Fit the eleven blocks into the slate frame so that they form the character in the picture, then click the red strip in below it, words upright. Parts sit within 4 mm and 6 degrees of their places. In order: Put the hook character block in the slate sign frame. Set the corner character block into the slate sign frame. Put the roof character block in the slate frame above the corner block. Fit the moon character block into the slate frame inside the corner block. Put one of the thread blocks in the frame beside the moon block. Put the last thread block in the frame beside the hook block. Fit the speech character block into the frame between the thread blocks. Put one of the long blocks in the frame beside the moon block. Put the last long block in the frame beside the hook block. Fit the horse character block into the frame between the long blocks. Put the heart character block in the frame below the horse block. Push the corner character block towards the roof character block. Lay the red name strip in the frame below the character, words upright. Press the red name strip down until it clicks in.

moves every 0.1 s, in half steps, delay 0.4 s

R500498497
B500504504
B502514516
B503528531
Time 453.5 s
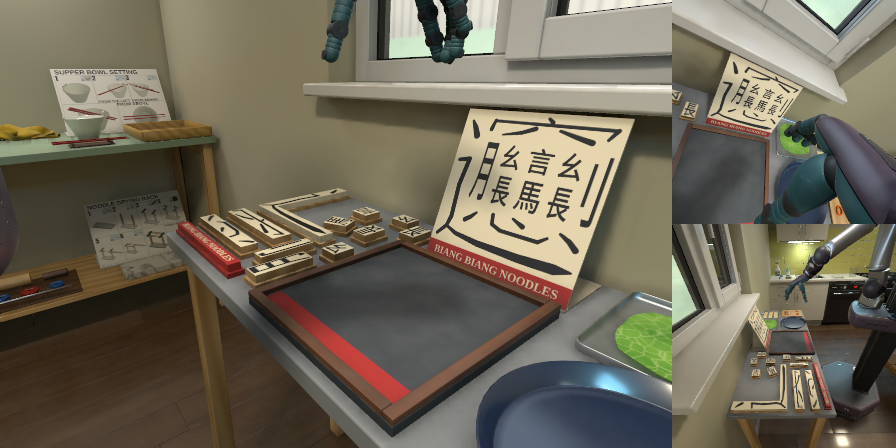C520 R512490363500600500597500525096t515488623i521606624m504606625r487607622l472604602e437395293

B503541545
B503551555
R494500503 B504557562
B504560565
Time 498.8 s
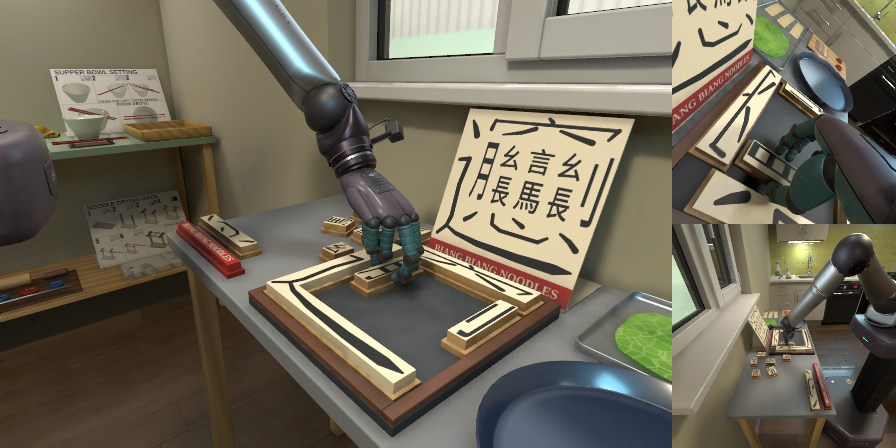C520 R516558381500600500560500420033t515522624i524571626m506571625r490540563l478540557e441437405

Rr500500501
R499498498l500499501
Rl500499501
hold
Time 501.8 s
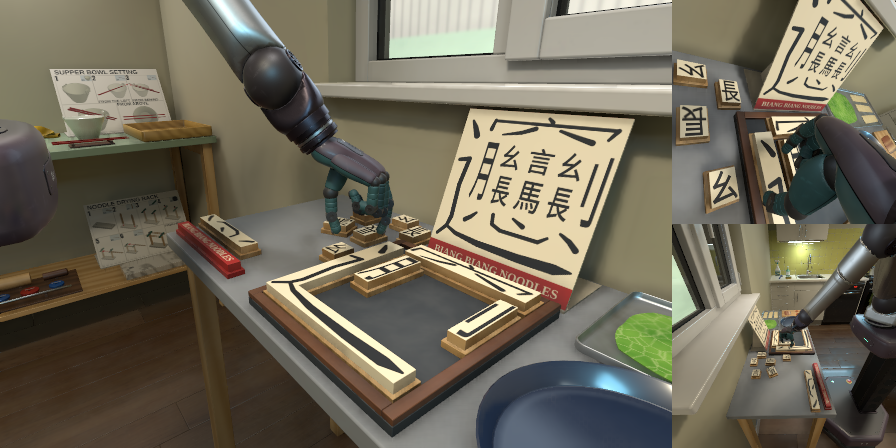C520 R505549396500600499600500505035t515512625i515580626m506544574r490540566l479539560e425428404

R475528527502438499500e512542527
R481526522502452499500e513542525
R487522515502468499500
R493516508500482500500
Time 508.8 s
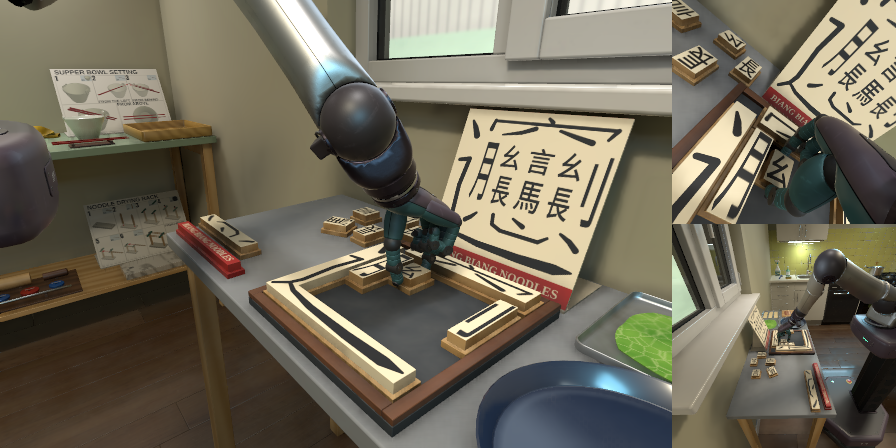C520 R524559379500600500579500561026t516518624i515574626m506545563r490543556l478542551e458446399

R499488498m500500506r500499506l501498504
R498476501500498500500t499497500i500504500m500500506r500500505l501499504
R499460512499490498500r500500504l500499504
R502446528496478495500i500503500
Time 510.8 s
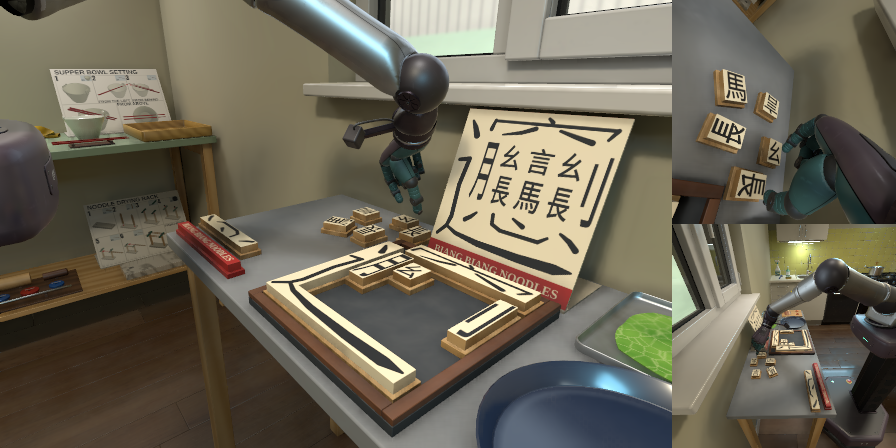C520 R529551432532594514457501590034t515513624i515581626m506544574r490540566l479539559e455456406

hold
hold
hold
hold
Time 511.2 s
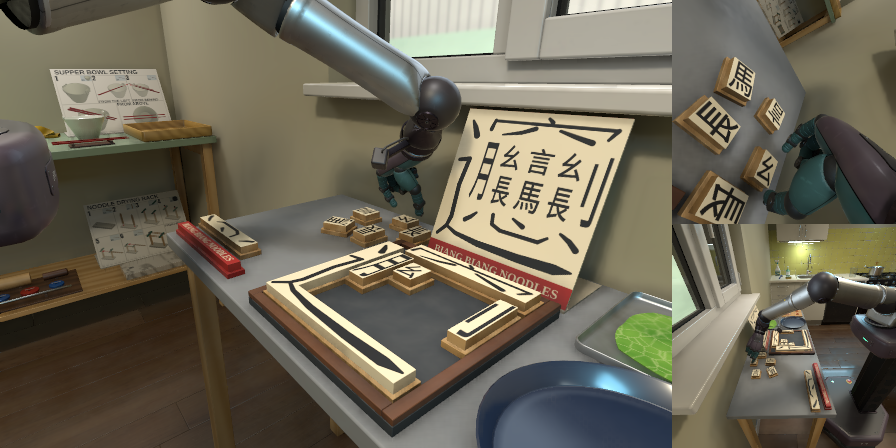C520 R530556439532592524439500579034t515513624i515581626m506544574r490540566l479539559e459462405

R501506497
R501516497
R501524497
R501528497t500505500i500495500
R501524497
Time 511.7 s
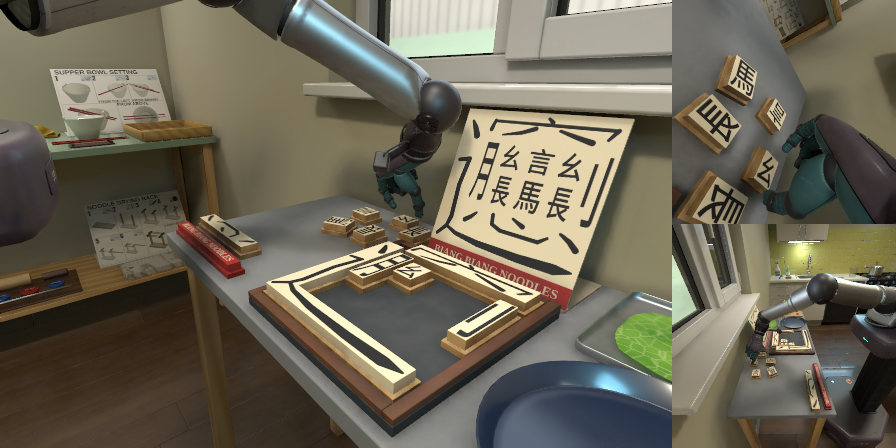C520 R530557440532591525439500579034t515513624i515581626m506544574r490540566l479539559e459462405

R501518497t500505500i500495500
R499510498t500504500i500494500
Rt500504500i500494500
Rt500504500i500494500
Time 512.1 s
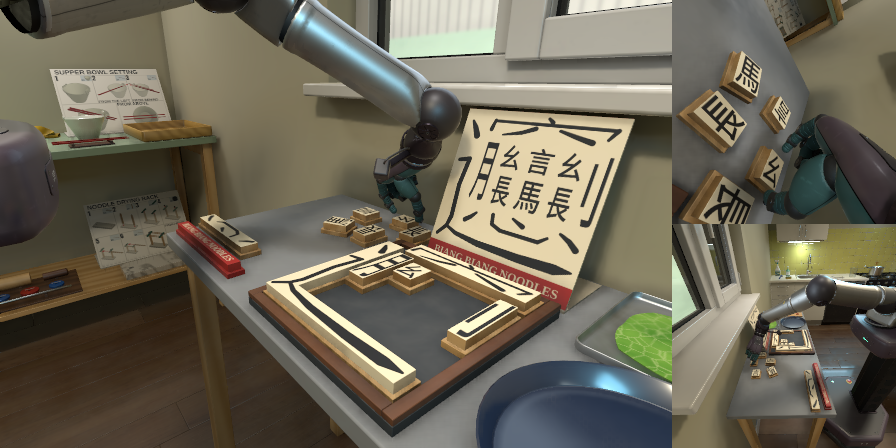C520 R530560440532591525439500579031t515515625i515578626m506544574r490540566l479539559e460465405

Rt500501499i500497499
Rt501506499i501492499m500500499r500500499l500501499
Rt501511498i501488497m500500497r500500497l500500497
Rt501514498i501487497l501500497
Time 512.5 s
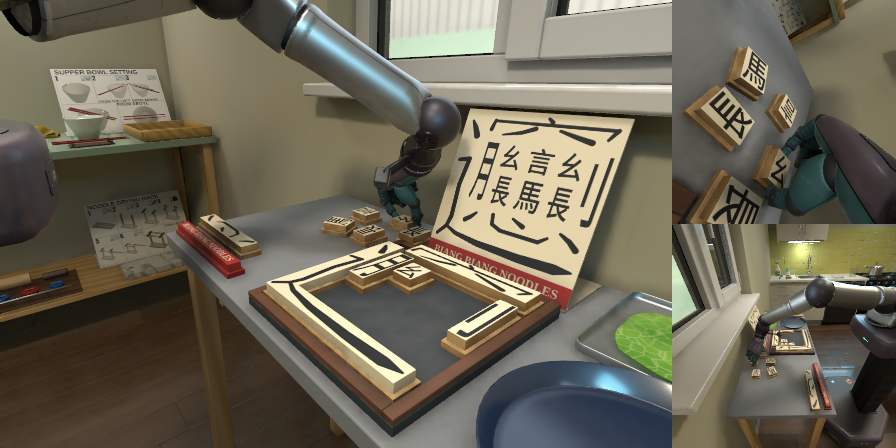C520 R530562440532591525439500579024t515519625i515573626m507544574r490540566l479539559e460465405

Rt501515498i501486497m500500497r500500497l501500497
Ri502487497m500500497r500500497l501501497
Rt501514497m500500497
R501496497m500500497r500500497l500500498
R499488498m500500497r500501497l500500498
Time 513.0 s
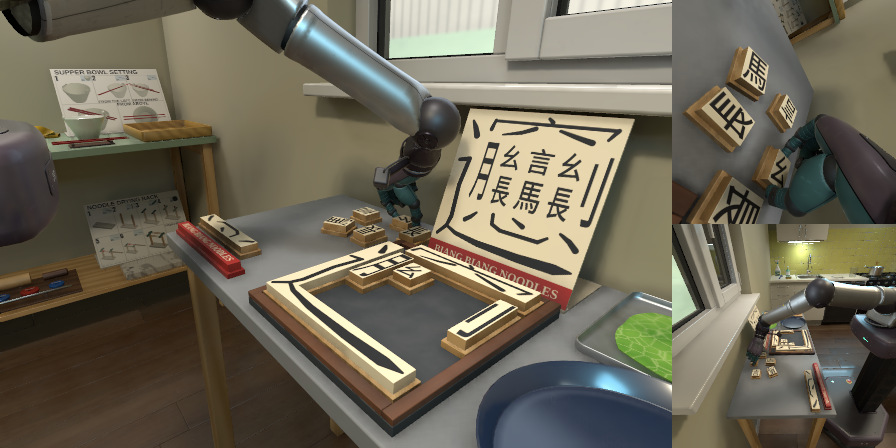C520 R530562440532591525439500579022t515520624i514571625m507544571r490540563l479539556e460466405

R500476496
R497456484500506500500m500500497r500501497l500501498
R496438467500514500500
R491430438500528500500
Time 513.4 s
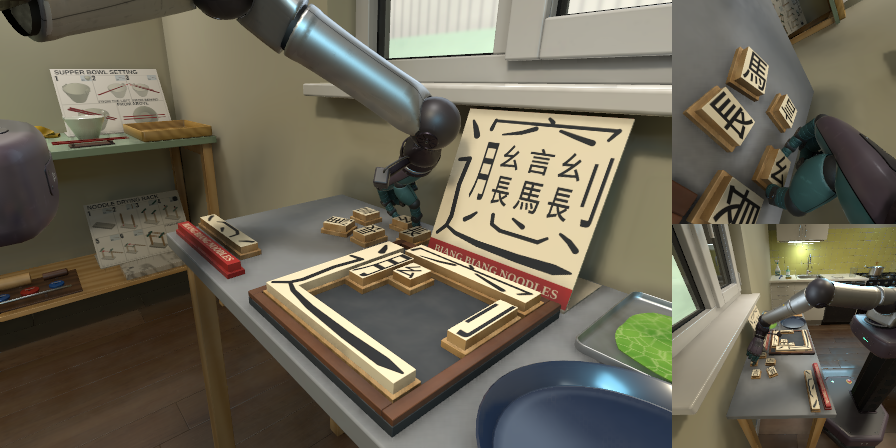C520 R530562440532591525439500579022t515520624i515571625m507544567r490540560l479539553e460465405

R489430413500542500500m500501498r500501499l500501499
R489444389500556500500
R488460373500564500500e462430493
R491476364500572500500e468444493
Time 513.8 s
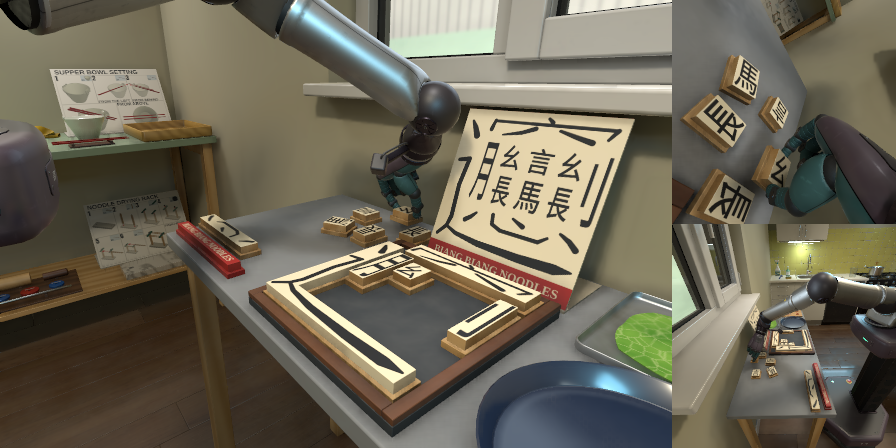C520 R530554436534591523444500583022t515520624i515571625m507544564r490541557l479540552e457458405

R494488357500576500500e474456492
R501494357500580500500r499501499e482466490
R506498354498582501500e492474488
R511498356498584501500e496482491
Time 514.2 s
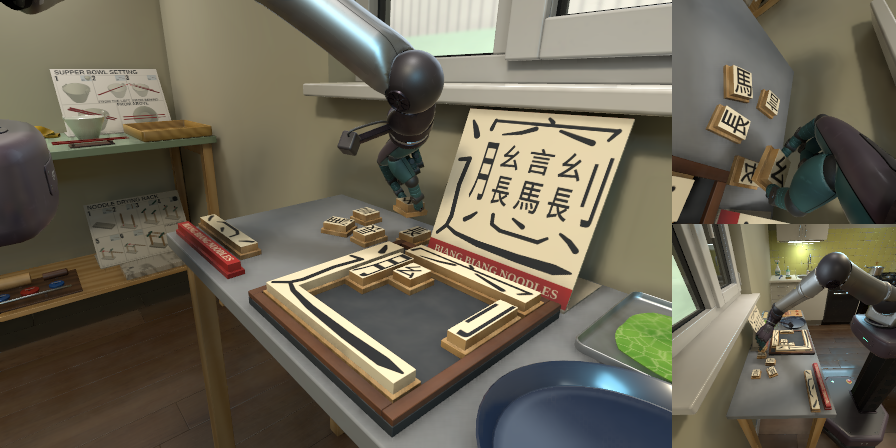C520 R529547417539591511474500597023t515520624i515571625m507545562r490542556l478541551e451446404

R518500356498586501500e501488493
R525502357500586500500e508498494
R529508361500586500500
R531520376500580500500
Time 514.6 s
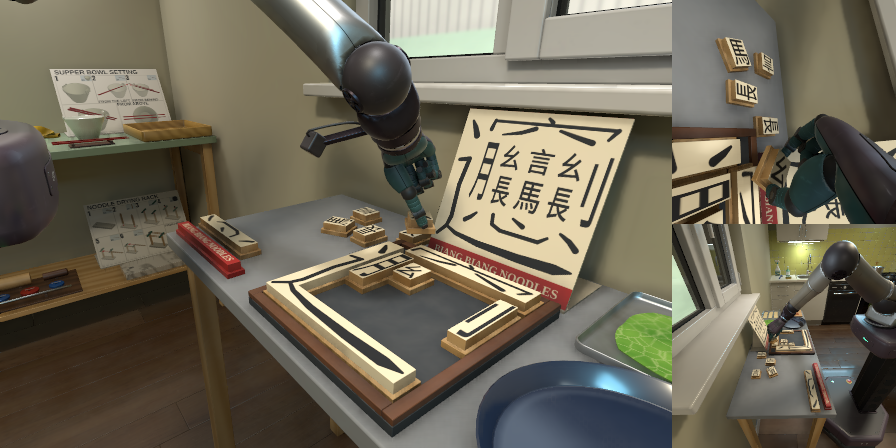C520 R529546393540591493519500598023t515520624i515571625m507545562r490543556l478541551e449441402

R532530396499570498500
R525532425497552499500
R516530453497532499500
R509520476500516500500
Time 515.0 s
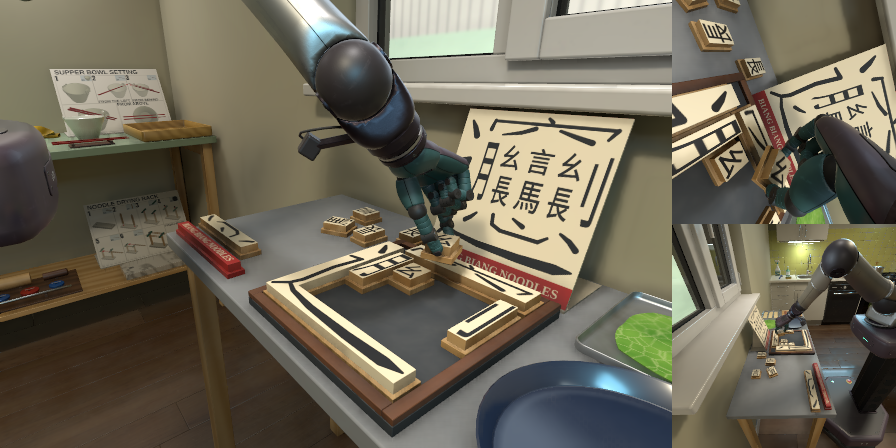C520 R533547371532592476561500579023t515520624i515571625m507545562r490543556l478541551e452441401

R504510489500508500500
hold
hold
hold
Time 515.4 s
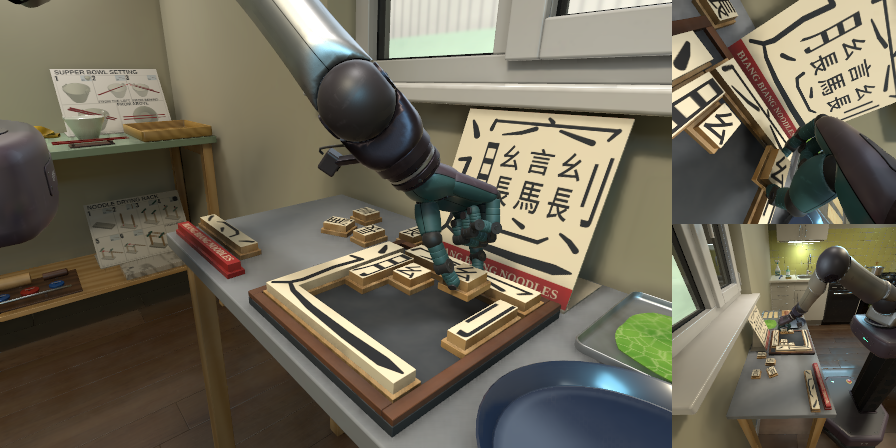C520 R536552361525591469578500563023t515520624i515571625m507545562r490543556l478541551e455445401

hold
R500506500
R501512502
R502522504500502500500e503526512
R502530504e505536515
R503530501
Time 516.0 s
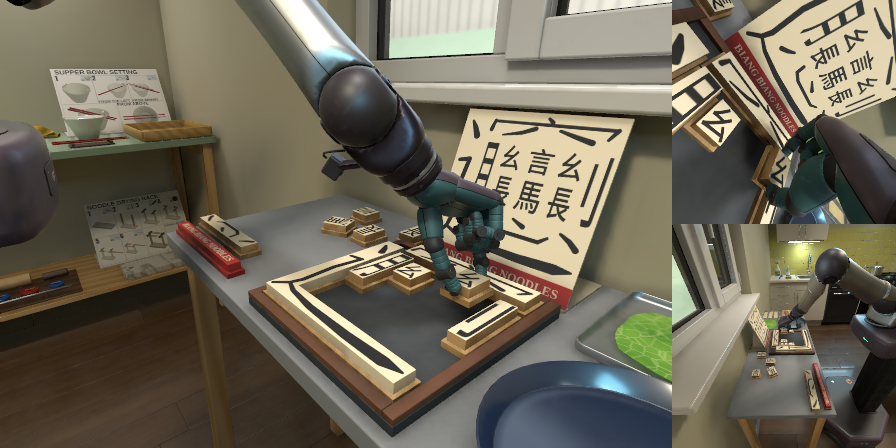C520 R537553361525591468579500562023t515520624i515571625m507545562r490543556l478541551e456445401

R504526498
R505518496
R504510494
hold
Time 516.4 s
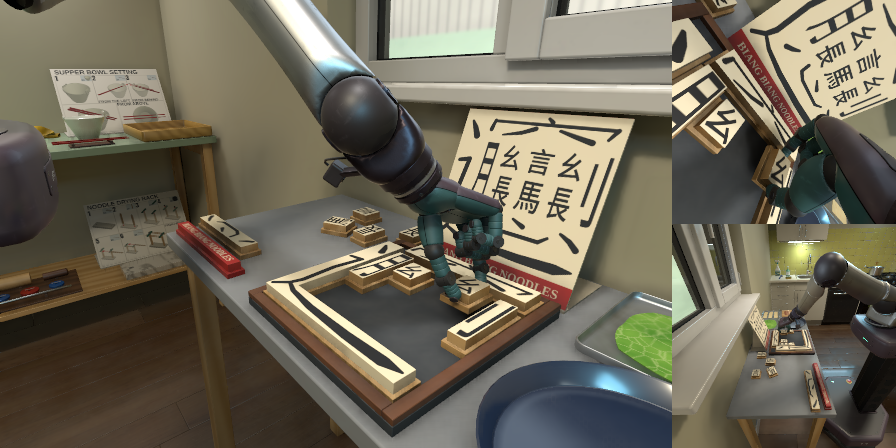C520 R537556361524591468579500561023t515520624i515571625m507545562r490543556l478541551e456450403

hold
R501500497
hold
hold
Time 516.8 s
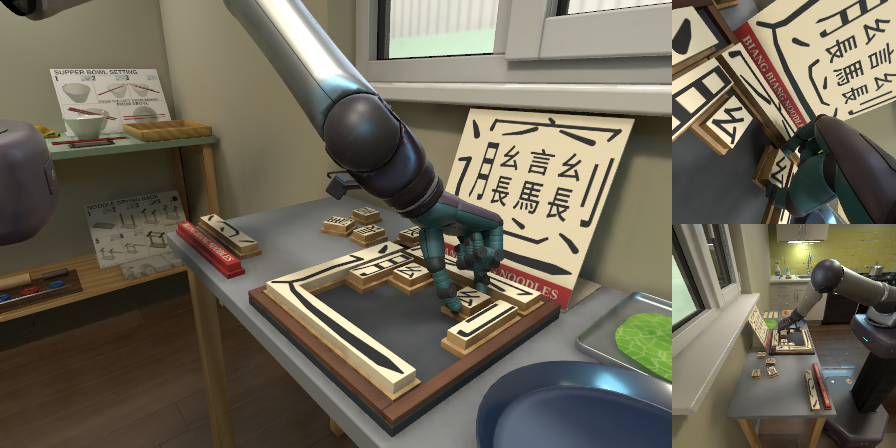C520 R538559361525591468579500561023t515520624i515571625m507545562r490543556l478541551e458452403

hold
Rt501507499i501494499
Rt500501500i500500501
Rt500498500i500502500
Rt500496500i500504500
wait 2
Rt500499500i500502500m500499505r500499502l501498502
Rt500501500m500498507r500498506l501498505
R499494498m500498508r500499505l500499504
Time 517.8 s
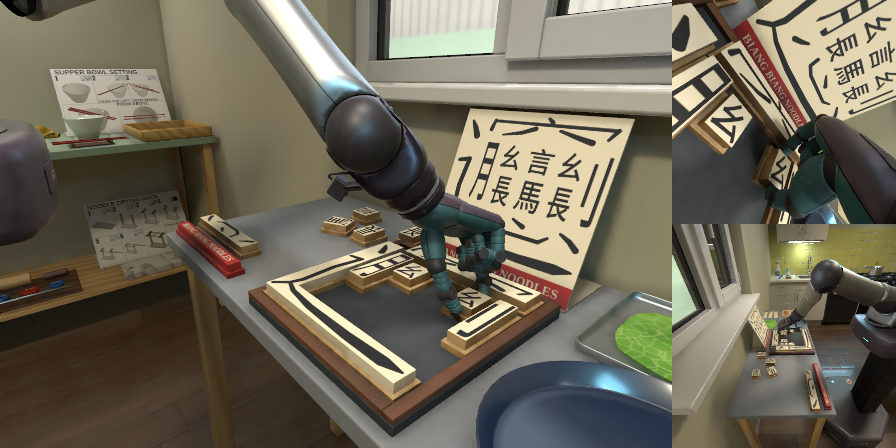C520 R538560361525591468579500561028t515516624i515575626m507545562r490543556l478541551e458453403

R499484498i500501500m500500506r500499503l500499503
R496468506503504501500t500497500i500505500r500500502l500500502
R494450520505510502500i500504500m500501503r500500502
R487444548511524506500r500500502l501500502
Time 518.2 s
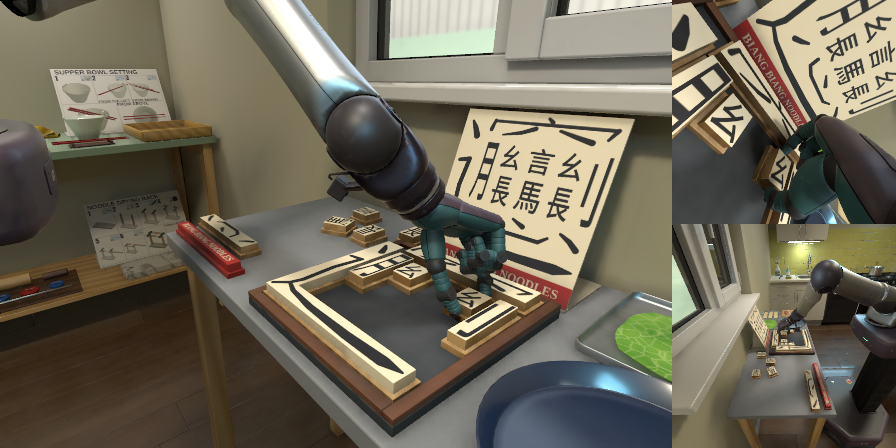C520 R538559361525591468579500561028t515516624i515576626m507543569r490541561l479539555e458452403

R479450575518538511500r500500502
R472462603524552513500r500500502l500500502
R467474621530562513500r500500502l500500502
R463484631534566511500
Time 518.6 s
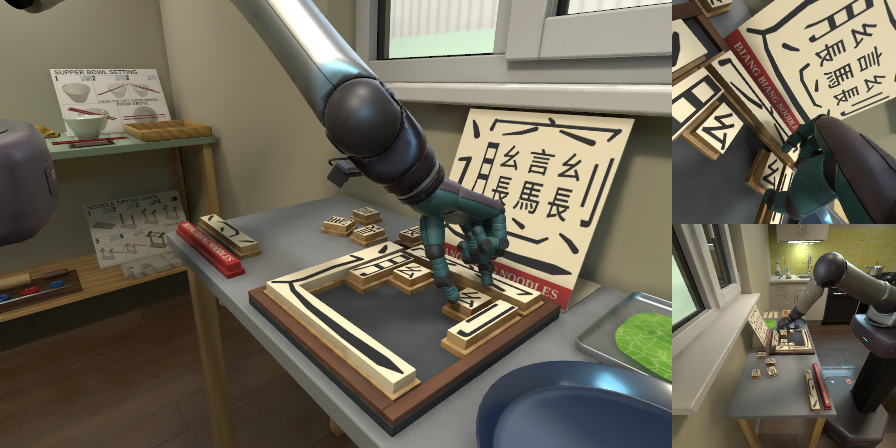C520 R537553364522593469582500557033t515514624i515580626m507543573r490541563l478539557e455444401

R461492636535568510500r500499501
R459496637536570508500
R457498636537570503500
R454498635537570499500e442518546
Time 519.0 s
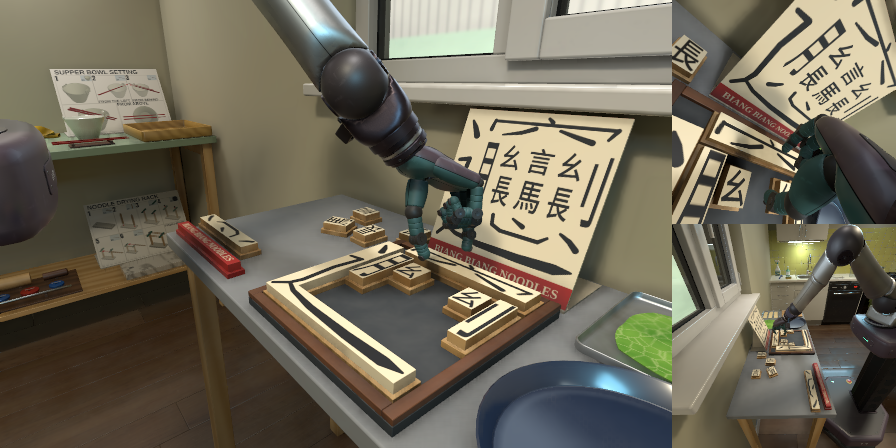C520 R532549382507598479596499529034t515513624i515580626m507544574r490541565l478539559e449430395

R452500636538570496500e433530555
R452500636538570492500e425540563
R453500638536570488500
R452502636535570484500
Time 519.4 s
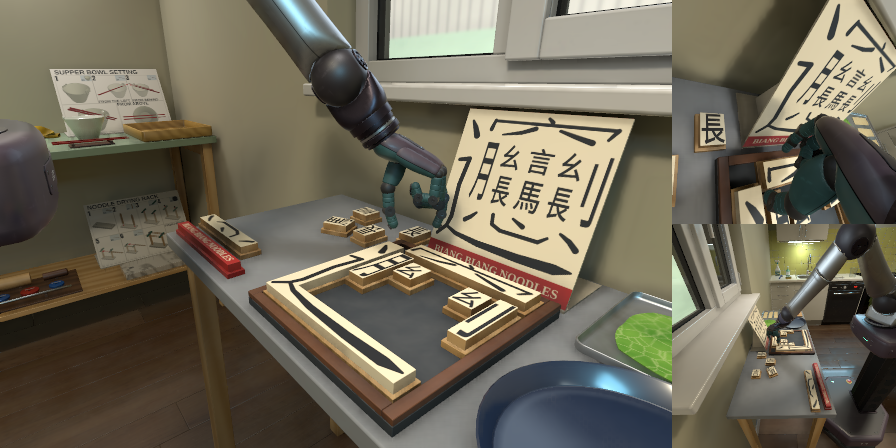C520 R526549405500600498600499490034t515513624i515580626m507544574r490540566l478539559e442429399

R452508636533570481500
R455518628530566480500
R457532618526558479500
R466538595519546483500
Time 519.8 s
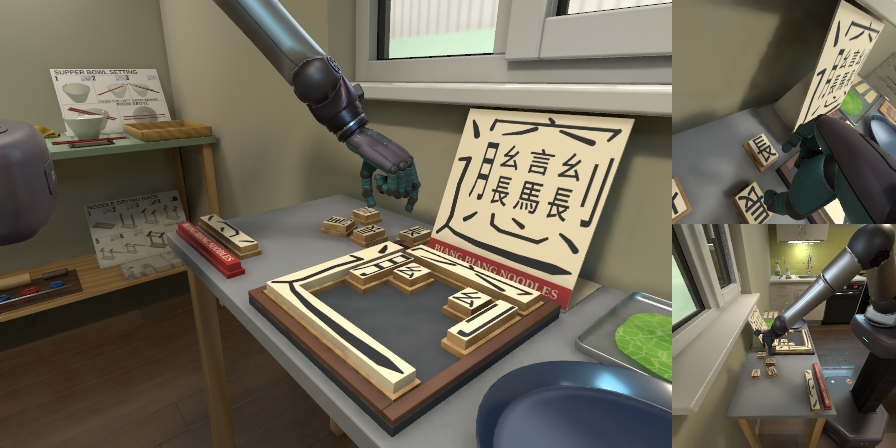C520 R519549428509598517588500453034t515513624i515580626m507544574r490540566l478539559e429436409

R474538564512532488500
R483528536507520492500
hold
hold
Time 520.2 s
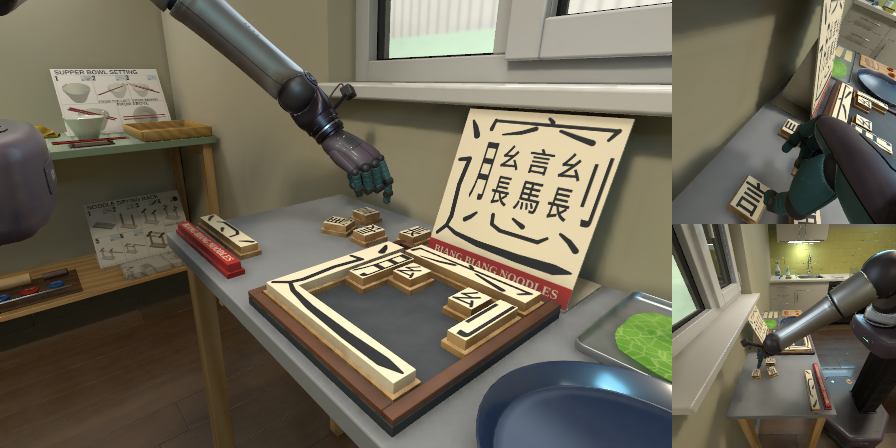C520 R513553448527593524567500426034t515513624i515580626m507544574r490540566l478539559e418452418

hold
hold
hold
hold
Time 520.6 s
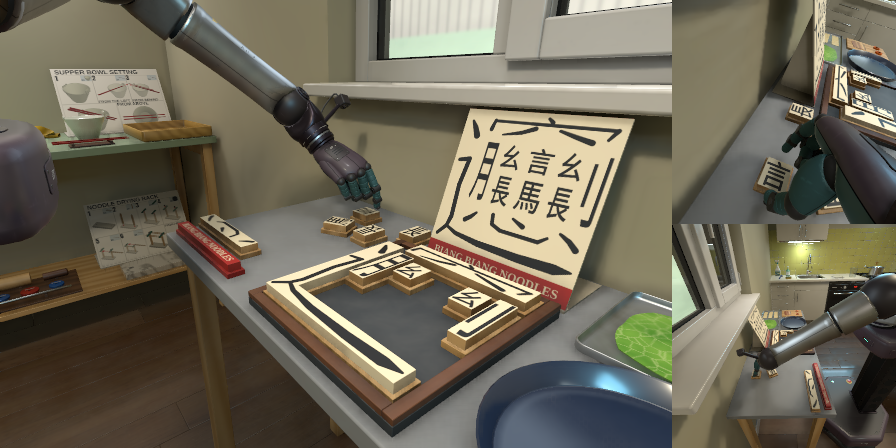C520 R511556452532591525561500421034t515513624i515580626m507544574r490540566l478539559e416458421

hold
R501496497
hold
hold
R501498497
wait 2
R501508497
R500516496
R500526496
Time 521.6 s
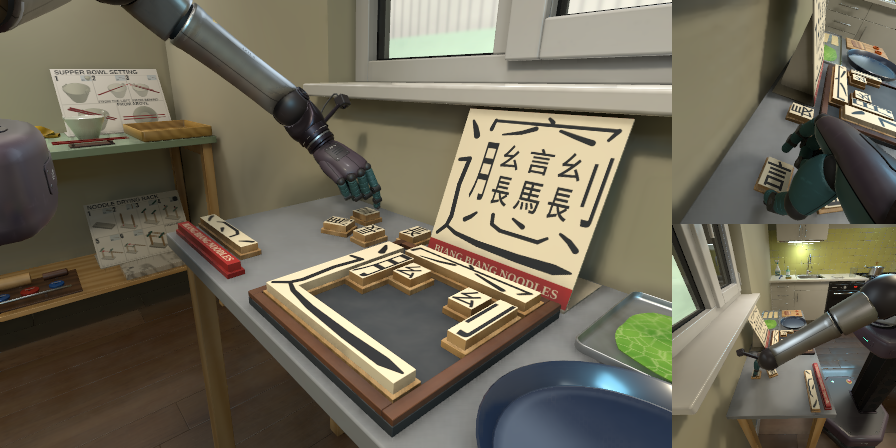C520 R512556452532591525561500421034t515513624i515580626m507544574r490540566l478539559e416458421

R500530496t500505500i500495500
R498526496
R498520496t500505500i500495500
R499510498t500504500i500495500
Rt500504500i500494500
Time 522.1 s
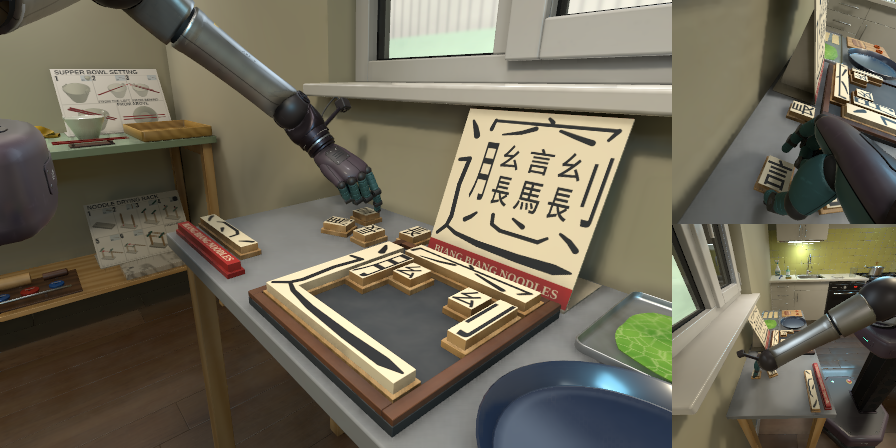C520 R512559452532591525561500421034t515513624i515580626m507544574r490540566l478539559e417461421

Ri500494500
Rt500501500i500497500
Rt501506499i501493498m500500499r500500499l501500499
Rt501512498i501488497m500500497r500500497l501500497
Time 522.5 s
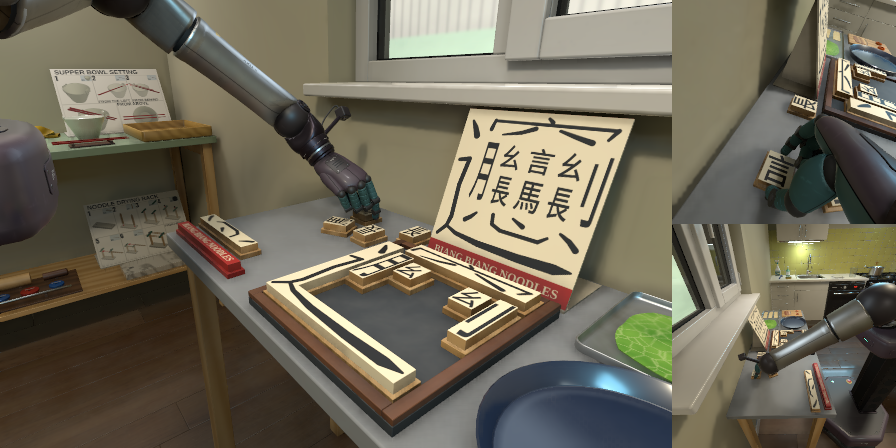C520 R512562452532591525561500421025t515519624i515574626m507544574r490540566l478539559e417463422

Rt501513498i501487497
Rt501514497m500500497r500500497
Ri502487497m500500497r500500497l501501497
Rm500500497
R499496498t500513498m500500497r500500497
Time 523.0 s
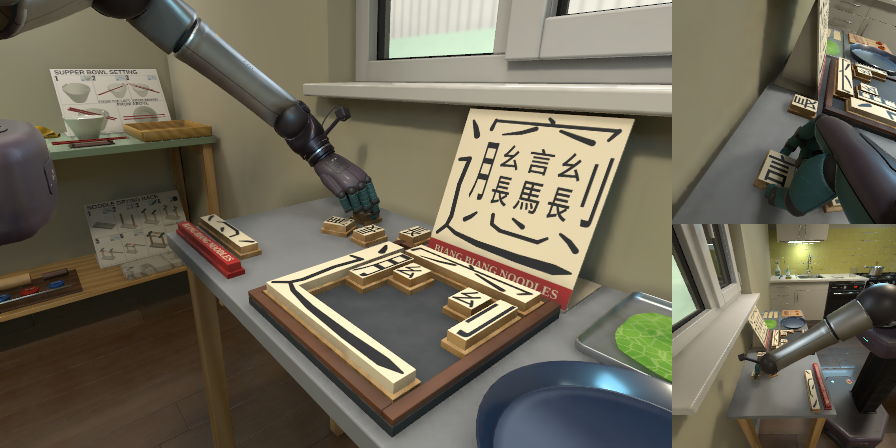C520 R512563452532591525561500421022t515520624i515571625m507544571r490540563l479539557e417463422

R499488498m500500497r500501497l500500498
R500474496500498500500
R504454480500490500500m500500497r500501498l500500498
R509436463500480500500
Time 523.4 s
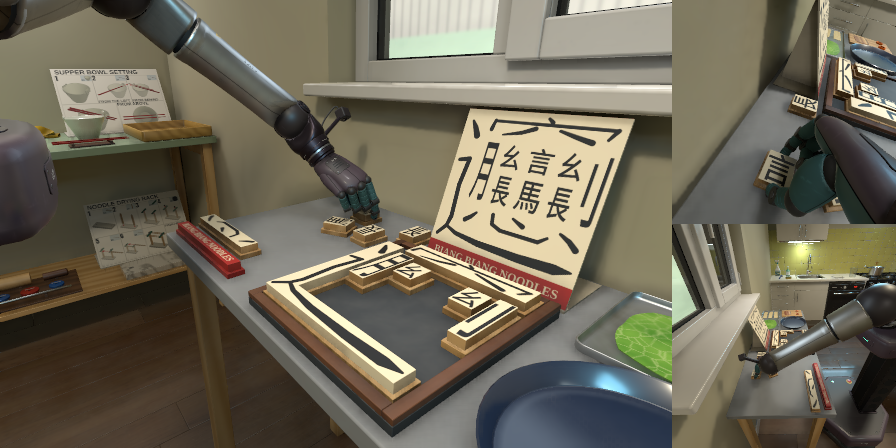C520 R512563452532591525561500421022t515520624i515571625m507544568r490540560l479540554e417463422

R519428430500464500500
R525430401500450500500t501513497m500501498r500501499l500501499
R531444374500436500500
R534462357500428500500
